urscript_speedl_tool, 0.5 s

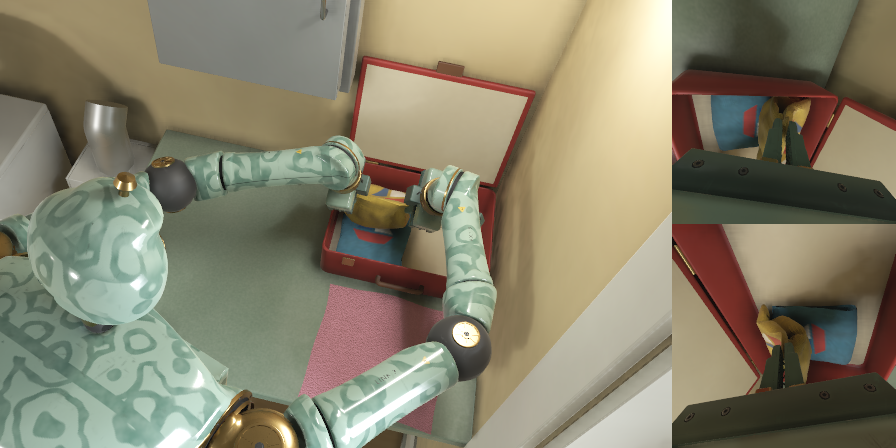R 234 991 752, -17 86 47, -21 44 -87, 4. L 114 993 778, 22 90 38, 22 -43 88, 7. Base. Camera 1114, 7 81 58, 100 -8 0

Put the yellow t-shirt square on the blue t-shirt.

speedl(in_tool([0.003, 0.058, 0.016, -0.16, 0.00, 0.05]), a=5) # right
rq_move(255) # right
speedl(in_tool([0.002, -0.059, 0.017, 0.16, 0.01, -0.01]), a=5) # left
rq_move(238) # left
set_base([0.000, 0.000, 0.000])
